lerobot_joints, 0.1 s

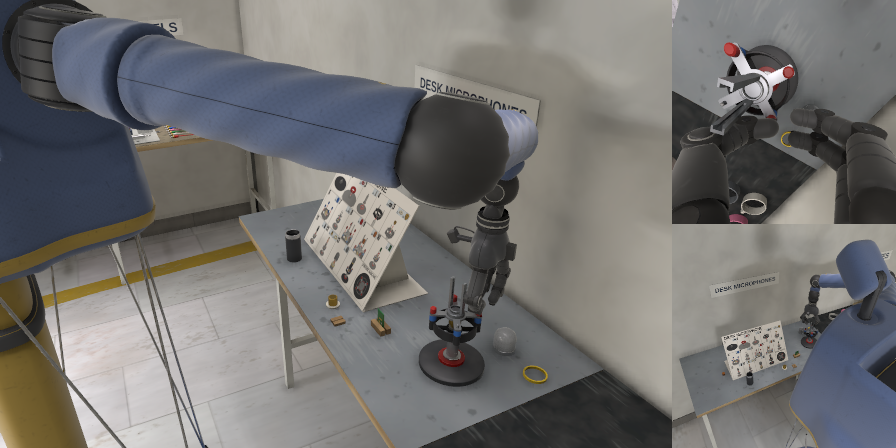R joints 78 65 -94 99 -76 -7 102, 690 -526 150, 0 0 -100, 94 35 0, 12, tips 0 -18 158, 15 17 160, -15 16 160. Torso joints 872. Base. Camera -54 -1106 797, 49 74 -45, 82 -56 -3
{"j1.pos": 78.2, "j2.pos": 65.5, "j3.pos": -94.0, "j4.pos": 98.6, "j5.pos": -76.2, "j6.pos": -7.4, "j7.pos": 101.9, "grip.pos": 8, "thumb_x.pos": 0.0, "thumb_y.pos": -17.9, "thumb_z.pos": 158.3, "index_x.pos": 15.2, "index_y.pos": 16.5, "index_z.pos": 159.8, "middle_x.pos": -15.2, "middle_y.pos": 16.1, "middle_z.pos": 160.0, "t1.pos": 871.9, "forward.pos": 0.0, "left.pos": 0.0, "turn_left.pos": 0.0}

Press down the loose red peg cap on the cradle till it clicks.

{"j1.pos": 77.7, "j2.pos": 65.6, "j3.pos": -94.1, "j4.pos": 98.4, "j5.pos": -75.6, "j6.pos": -7.6, "j7.pos": 101.6, "grip.pos": 8, "thumb_x.pos": 0.0, "thumb_y.pos": -18.9, "thumb_z.pos": 158.8, "index_x.pos": 15.2, "index_y.pos": 16.6, "index_z.pos": 159.7, "middle_x.pos": -15.2, "middle_y.pos": 15.6, "middle_z.pos": 160.1, "t1.pos": 871.9, "forward.pos": 0.0, "left.pos": 0.0, "turn_left.pos": 0.0}
